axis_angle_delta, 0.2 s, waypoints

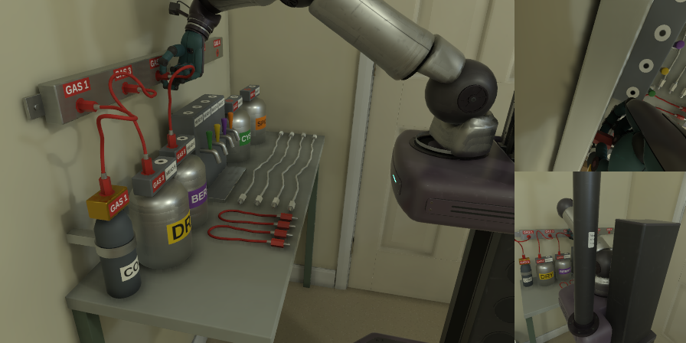R 685 -49 338, 35 88 -32, 0 -34 -94, 1, tips 16 37 105, 18 61 108, 6 45 62, -10 43 56, -22 42 51. Base. Camera 239 761 508, 23 -88 -41, -97 -25 0

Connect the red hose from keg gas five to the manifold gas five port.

position: -0.2 -0.1 -0.3; rotation: -0.47 -0.46 0.75 0.4; gripper: 0.0; thumb: 0.7 2.4 -1.8; index: 0.7 -2.9 -2.2; middle: 0.0 0.0 0.0; ring: 0.0 0.0 0.0; little: 0.1 0.0 0.0
base: 0.0 0.0 0.0
